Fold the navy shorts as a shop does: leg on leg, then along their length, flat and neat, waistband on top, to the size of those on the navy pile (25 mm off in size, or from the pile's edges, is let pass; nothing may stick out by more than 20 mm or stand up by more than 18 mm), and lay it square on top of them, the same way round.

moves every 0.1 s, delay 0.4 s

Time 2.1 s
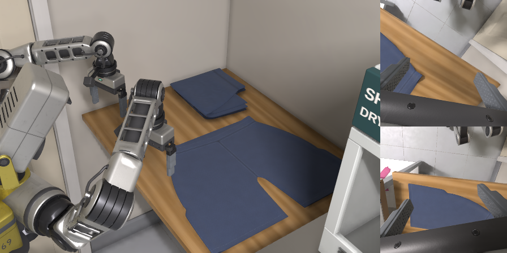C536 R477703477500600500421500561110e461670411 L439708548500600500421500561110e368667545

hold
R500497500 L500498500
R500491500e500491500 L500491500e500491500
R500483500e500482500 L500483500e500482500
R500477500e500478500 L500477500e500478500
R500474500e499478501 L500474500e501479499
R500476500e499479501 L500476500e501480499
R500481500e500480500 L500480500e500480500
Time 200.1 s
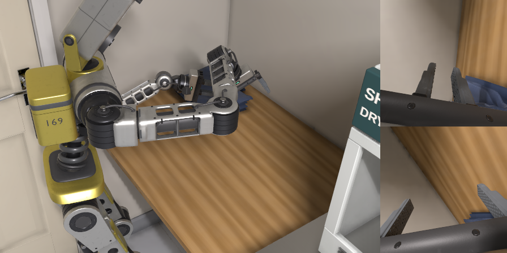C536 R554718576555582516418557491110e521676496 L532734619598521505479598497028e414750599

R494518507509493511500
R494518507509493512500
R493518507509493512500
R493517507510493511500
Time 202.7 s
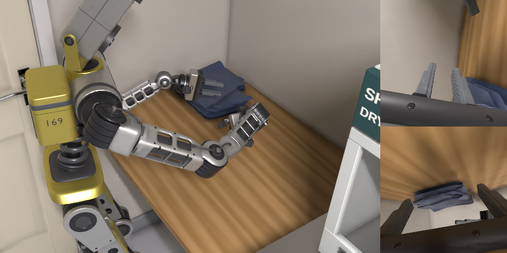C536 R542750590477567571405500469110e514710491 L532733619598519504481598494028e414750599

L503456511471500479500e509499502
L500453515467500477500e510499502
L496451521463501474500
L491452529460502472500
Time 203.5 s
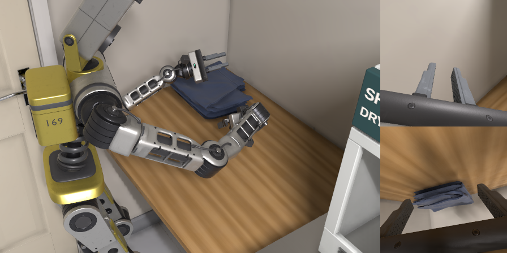C536 R542750590477567571405500469110e514710491 L535704625596474508525571434028e421749600

L477493556449504467500e519497495
L479506554449504467500e518496496
L483519551449504467500e516495500
L487530546448503467500e516494502
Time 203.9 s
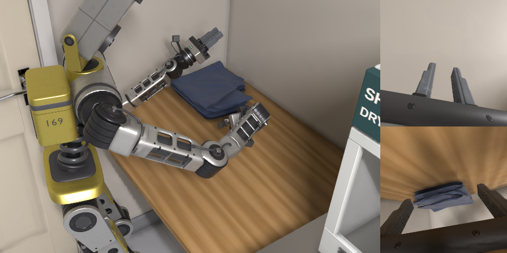C536 R542750590477567571405500469110e514710491 L528684645575445537536488408028e427748603

L492539537449502469500e516494502
L498546526450501472500e515494501
L504549515452500474500e515494502
L508548503454500477500e514494502
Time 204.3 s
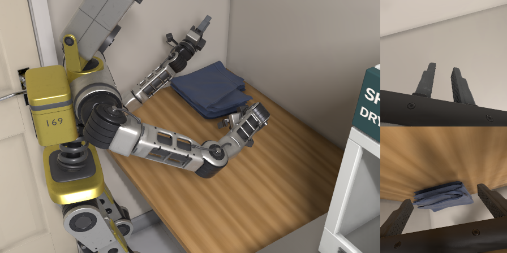C536 R542750590477567571405500469110e514710491 L519686669552457574504415448028e434746602

L511546494456500480500e513494502
L512541487459499483500e512493502
L513535481462499486500e511493502
L513530477465500489500e510494502
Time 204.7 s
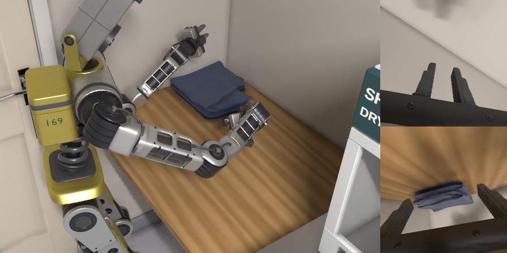C536 R542750590477567571405500469110e514710491 L517702681544495590466407512028e440744603

L512525475469500492500e509495502
L510519475474500494500e508496502
L508513478478500496500e507496501
L506510481483500497500e506496501
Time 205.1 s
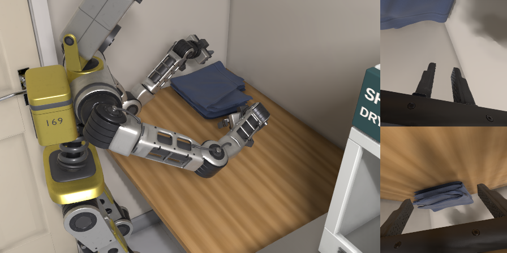C536 R542750590477567571405500469110e514710491 L523723677549543576441452565028e445741604

L504506485487501498500e503497501
L502504490492501499500e502498501
L501502496496500500500e502499501
hold
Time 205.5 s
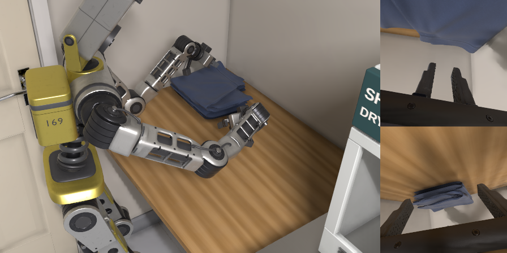C536 R542750590477567571405500469110e514710492 L527732666554565553438488577028e449739604

hold
hold
L503502507500499500540
L506505514499498499540
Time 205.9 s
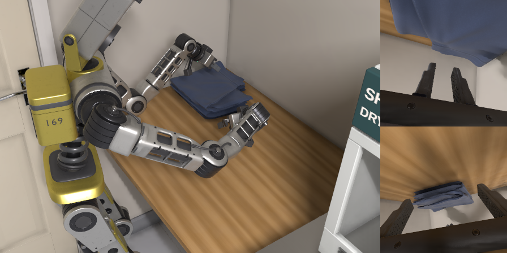C536 R542750590477567571405500469110e514710492 L528734661556571544438500579028e450738605

L508507519499497499540
L508508522499497500540
L509509525499496500537
L510510526499496499500
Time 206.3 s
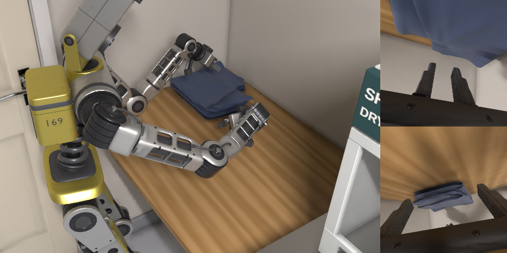C536 R542750590477567571405500469110e514710492 L529735662555571544438500578033e451738605

L511510527499496499500
L511510529498495499500
L512510529498495499500
L511510529499496499500
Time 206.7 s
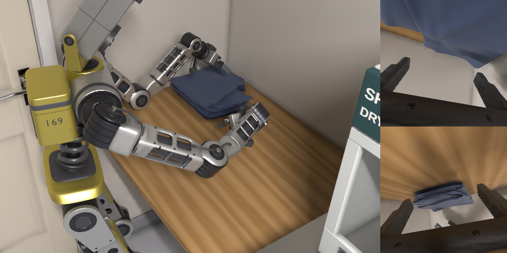C536 R542750590477567571405500469110e514710491 L533738672553572545434502575110e453735610

L511510528499496499500
L511510527499496499500
L510509525499496499500
L509508523499496499500
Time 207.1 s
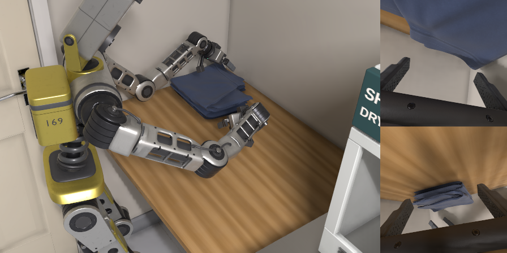C536 R542750590477567571405500469110e514710491 L537742683551572547429505571110e458729616

L507507520499497500500
L506506516499497500500
L504503509
hold
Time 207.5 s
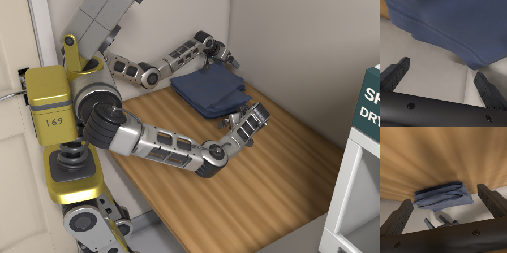C536 R542750590477567571405500469110e514710491 L543747696549572548425507565110e462720623

hold
hold
L500503500
L500505500
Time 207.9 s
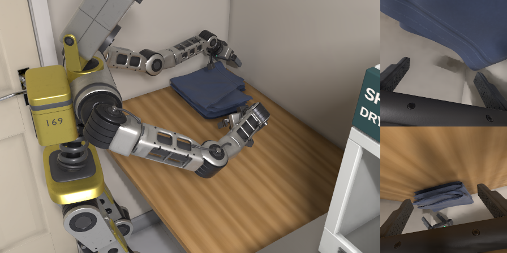C536 R542750590477567570405500469110e514710491 L546750703547573549422508562110e465710629

L500505500
L499505500
L499506500
L500506500
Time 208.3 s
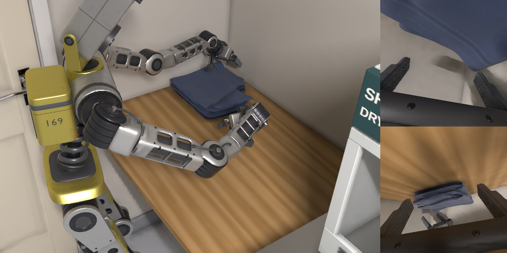C536 R542750590477567571405500469110e514710492 L546751703547573549422508562110e465710629

L500505500
L500505500
L500506499
L500506500
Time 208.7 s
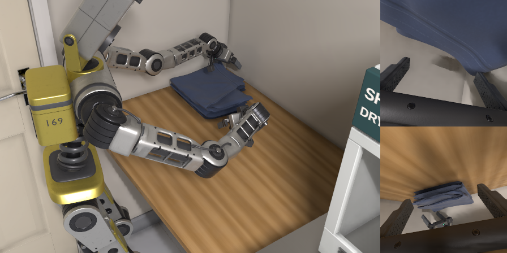C536 R542750590477567571405500469110e514710492 L545753703547573549422508562110e465710629

L500506500
L500505500
L500505500
L500505500
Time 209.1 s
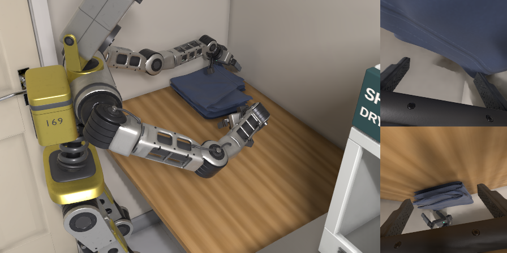C536 R542750590477567571405500469110e514710492 L545756703547573549422508562110e465710629

L500506500
L500506500500501500500
L500506499
L500507499
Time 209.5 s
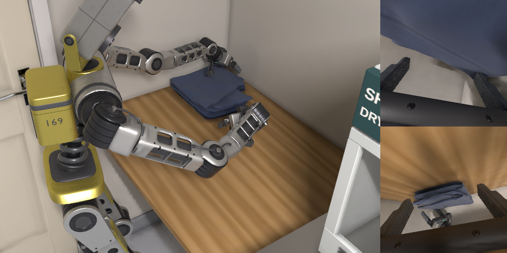C536 R542750590477567571405500469110e514710492 L545758703547573550422508562110e465710629

L500509499
L500501500500500500500
L500501500499500500500
hold
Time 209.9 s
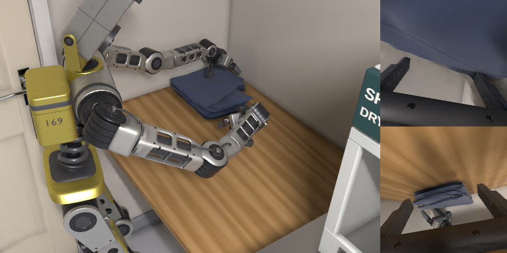C536 R542750589477567571405500469110e514710491 L545759703548573550423508563110e465709630

hold
hold
hold
L500503499
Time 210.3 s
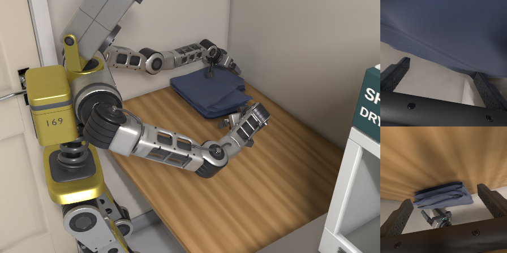C536 R542751590477567571405500469110e514710491 L545759703547572550422507563110e465710629

L500504499
L500504499
L500504499498500500500
hold
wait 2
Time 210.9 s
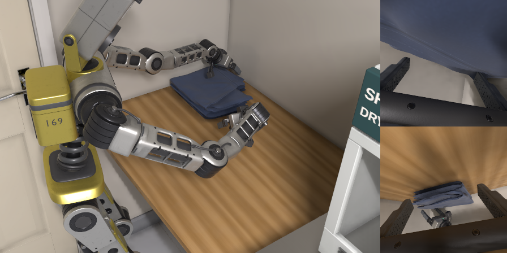C536 R542750590477567571405500469110e514710492 L545759703547572550422507563110e465709629

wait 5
L500501499
L500497499
L500492499
L500489500
L499488500
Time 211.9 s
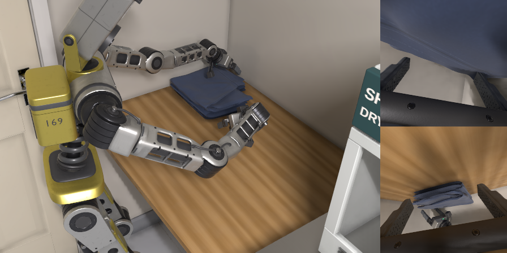C536 R542750590477567571405500469110e514710492 L545759703547573550422507563110e465709630

L498488499
L497489498499500499500
L496489497
L495492496
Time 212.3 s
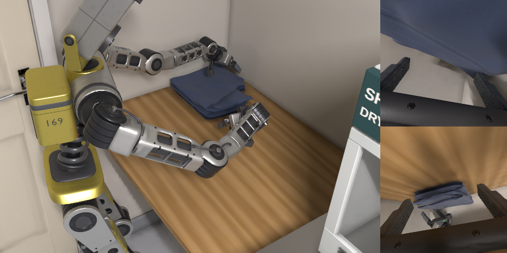C536 R542750590477567571405500469110e514710492 L545756703547573549422508563110e465710629

L495494497
L497497498
hold
hold
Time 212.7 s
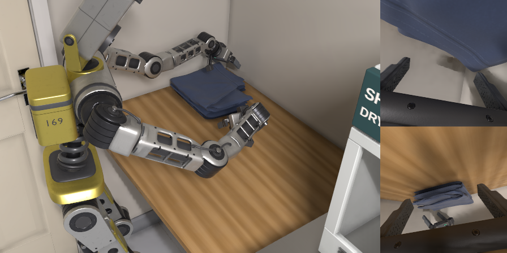C536 R542750590477567571405500469110e514710492 L544751702548573549422509562110e464713628

hold
L502500503500499500500
L503501506500498499500
L505502508501498499500
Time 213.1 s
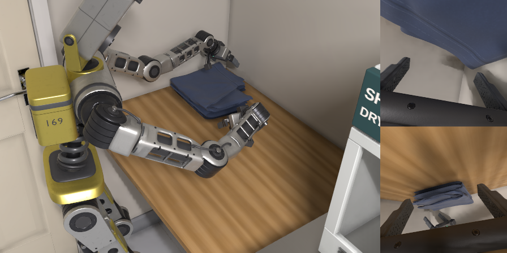C536 R542750590477567571405500469110e514710492 L543750701548573548422509562110e463716626

L505504508501497499500
L505504507501497499500
L503505505501497499500
L501506503
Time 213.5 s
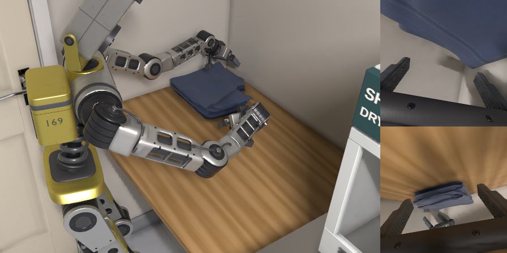C536 R542750590477567571405500469110e514710492 L544750703547573550421510561110e463714627

L501507501
L500509500
L500510500
L500510500500499500500
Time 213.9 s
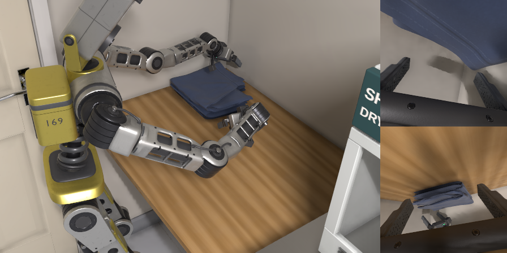C536 R542750590477567571405500469110e514710491 L545752705546571553419510558110e465709629

L500509500
L500508499
L500507500
L500505500
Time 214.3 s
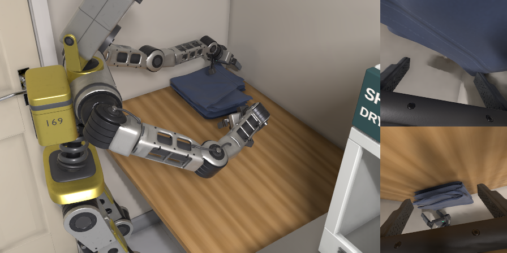C536 R542750590477567571405500469110e514710491 L545756706546571553419510557110e466707630

hold
hold
hold
hold
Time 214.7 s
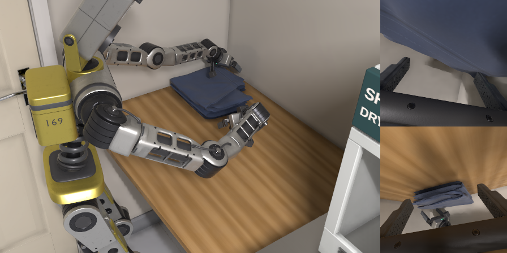C536 R542750590477567571405500469110e514710492 L545759706546571553418510557110e466705631

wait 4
L500502499
L500496499
L500489499
L499485499
L499485498
L496490496
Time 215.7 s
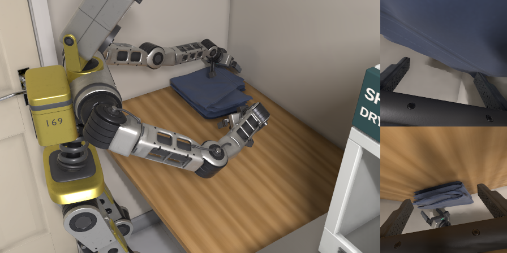C536 R542750590477567571405500469110e514710492 L545759706546571554418509557110e466705631

L493492494499501501500
L487495491
L482495488499500501500
L478496483498500502500
